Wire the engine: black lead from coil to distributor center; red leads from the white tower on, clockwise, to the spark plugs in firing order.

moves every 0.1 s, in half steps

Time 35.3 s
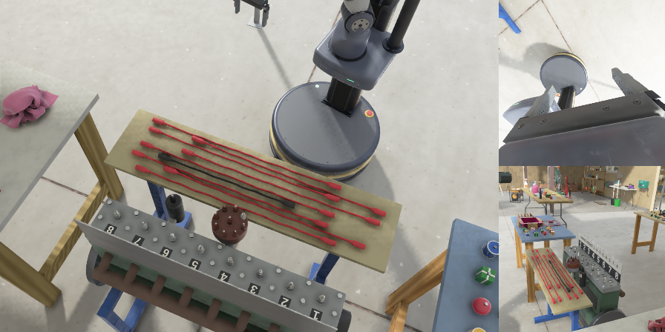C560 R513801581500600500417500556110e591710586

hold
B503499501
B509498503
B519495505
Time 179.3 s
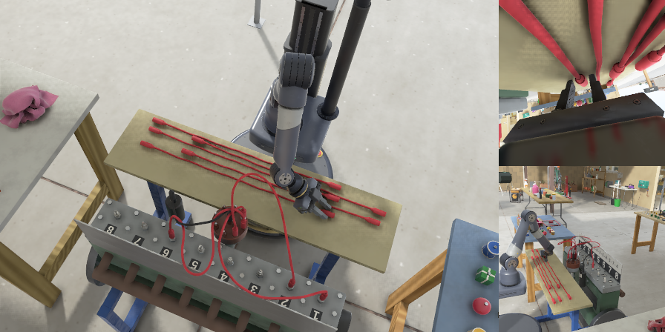C560 R581852406572563471538500593030e542743466

hold
hold
R498498501500500500470
hold
hold
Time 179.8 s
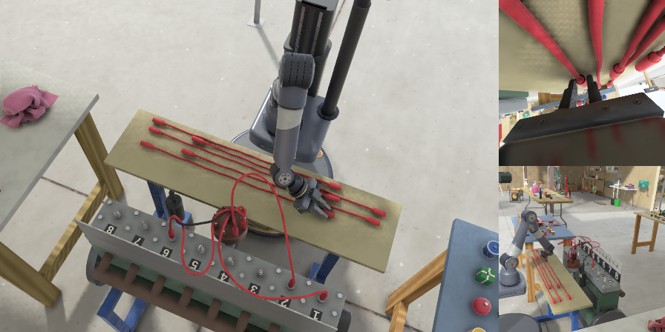C560 R580852406572563471538500593018e542743466

hold
hold
hold
R501484502
R498468501501498502500
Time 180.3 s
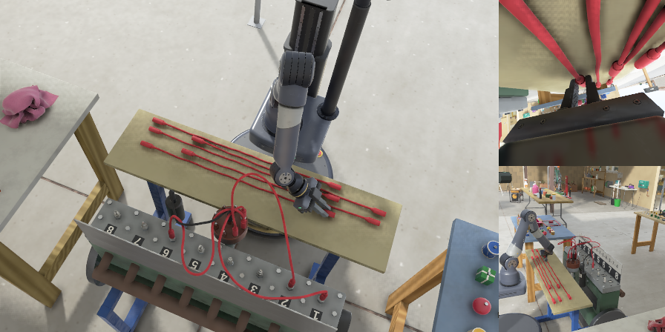C560 R580850406572564471538500593016e542742467

R489456502501490506500
R480452502503480510500
R471456503504472514500
R467466503505468516500
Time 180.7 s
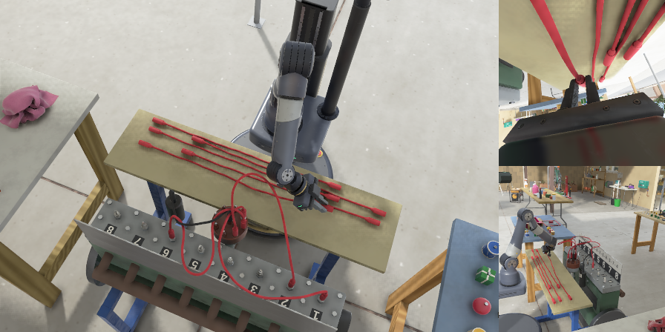C560 R576841406569570484522500598016e542739473

R463468503503468517500
R461466504501466518500
R460464507501466518500
R459464505501466518500
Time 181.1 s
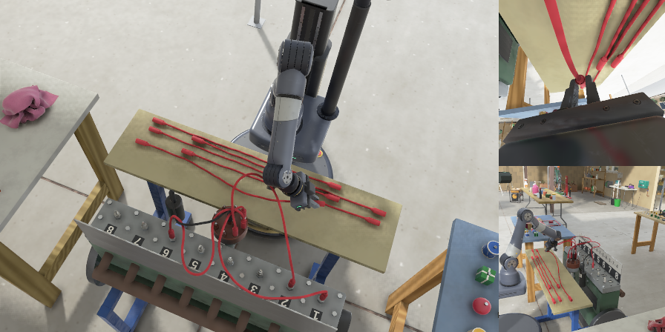C560 R567834407561579501497500600016e541739474

R459464505499466519500
R458464504498466517500
R461462504497466518500
R461462504496466516500
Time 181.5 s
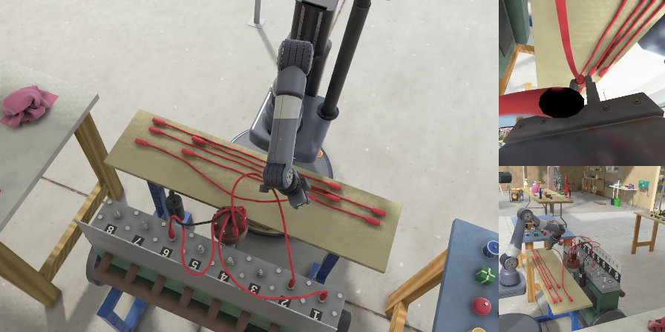C560 R559826408548587514472500596016e541739475

R463466503496468516500
R461468504493466516500
R461474504491466517500
R461480504491466517500
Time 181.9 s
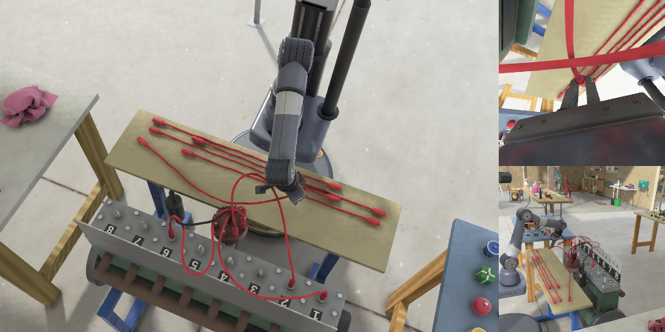C560 R551820408535592519452500588016e542738476

R461488504490466515500
R461494504489466513500
R459498505489466513500
R459500505487466514500
